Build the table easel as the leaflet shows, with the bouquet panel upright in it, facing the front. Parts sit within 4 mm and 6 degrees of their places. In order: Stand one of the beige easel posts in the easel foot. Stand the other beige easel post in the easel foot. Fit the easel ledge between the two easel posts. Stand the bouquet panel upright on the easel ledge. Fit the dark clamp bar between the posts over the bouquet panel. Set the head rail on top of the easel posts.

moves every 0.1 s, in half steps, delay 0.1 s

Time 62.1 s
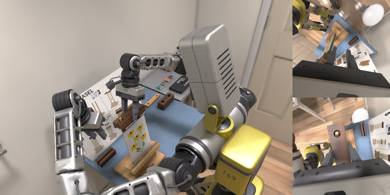C539 R474657409492592463422517560043e531634471 L450651383522595522404518521030e455633309

R503528499
R503528499
R503522499
R503516499
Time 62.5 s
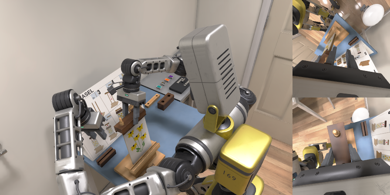C539 R475663409492592463422517560043e531637473 L450651383522595522404518521030e455633309

hold
hold
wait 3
R500504500500500500521
hold
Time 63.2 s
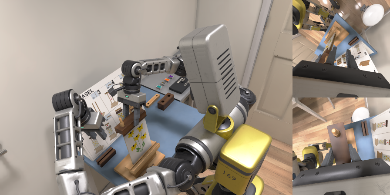C539 R475663409492592463422518560063e531637473 L450651383522595522404518521030e455633309

hold
hold
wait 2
R502472510
R507446523
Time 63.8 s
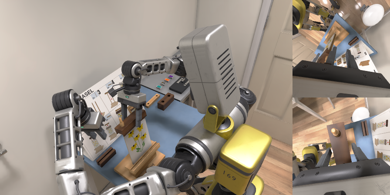C539 R475659411492592463422518560064e532636473 L450651383522595522404518521030e455633309

R520436544501500503500
R533446559503500503500
R550476573505498504500
R561506583506498507500e569512571
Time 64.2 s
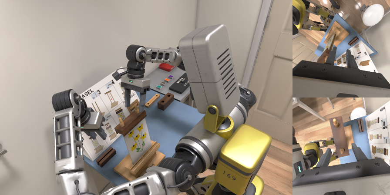C539 R482651422490593464421514560064e539632480 L450651383522595522404518521030e455633309

R563526590506498507500e577522572
R557532592505498504500
R545540595505498504500
R532546595
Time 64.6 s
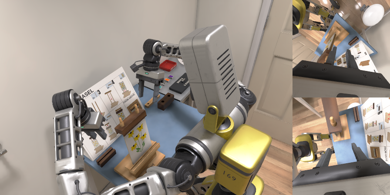C539 R495659444485593468420507559064e556639494 L450651383522595522404518521030e455633309

R518554596504500502500
R509558596
R506560595502500501500
R506560595501500503500
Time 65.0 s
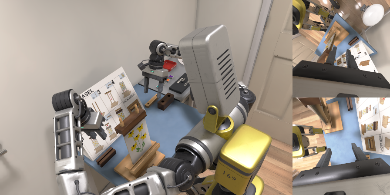C539 R497670462484594469420506560064e568649501 L450651383522595522404518521030e455633309

R506558595
R505558596504500502500
R503560596504500502500
R505560596
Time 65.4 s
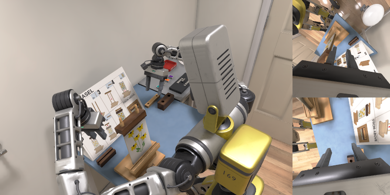C539 R498683483483594470420504559064e575656503 L450651383522595522404518521030e455633309

R506560595501500503500
R506558595503500503500
R506558595
R504558594504500502500
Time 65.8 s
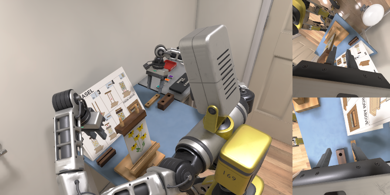C539 R499695504481594471420502560064e578661504 L450651383522595522404518521030e455633309

R503556587
R503548576504498502500
R503534556
R502522540
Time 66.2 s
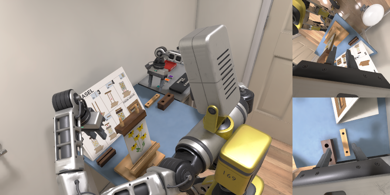C539 R500706521480594472419501559064e574663503 L450651383522595522404518521030e455633309

R500512520
hold
hold
hold
hold
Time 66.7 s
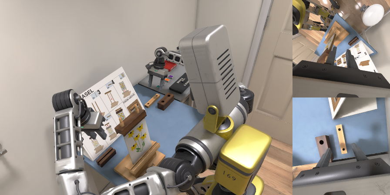C539 R500707523480594472419500559064e573664502 L450651383522595522404518521030e455633309

R493526492499502502488
R487556485
R484574482
R483574479
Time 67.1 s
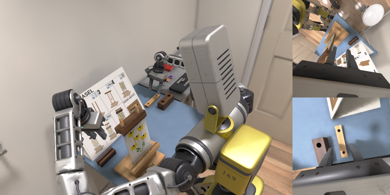C539 R498717520479594472420500559052e573668502 L450651383522595522404518521030e455633309

R486564483
R489546486
R494524493
hold
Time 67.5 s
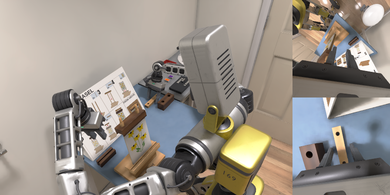C539 R496728517479594472420500559052e572673501 L450651383522595522404518521030e455633309

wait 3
R500500500500500500460
R500500500500500500460
R500500500500500500460
R500500500500500500475
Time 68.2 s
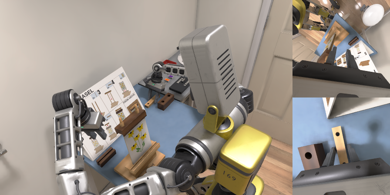C539 R496728517479594472420500559025e572673501 L450651383522595522404518521030e455633309

hold
hold
R500494500
R500484500
R500470500
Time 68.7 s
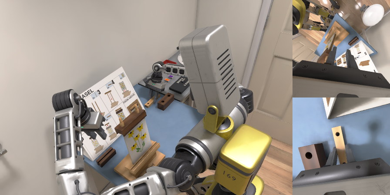C539 R496726517479594472420500559025e572672501 L450651383522595522404518521030e455633309

R500458500
R500452500
R500454500
R500468500
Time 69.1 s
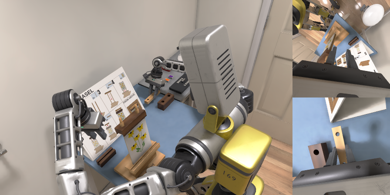C539 R496716517479594472420500559025e572668502 L450651383522595522404518521030e455633309

R500486500
R500498500
hold
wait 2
R500470485
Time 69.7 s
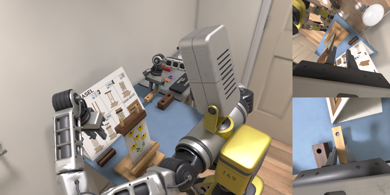C539 R496715517480594472420500559025e572668502 L450651383522595522404518521030e455633309

R499440469
R496420456501500498500
R494416449499500497500e503458503
R491414441e495460502 L500500500
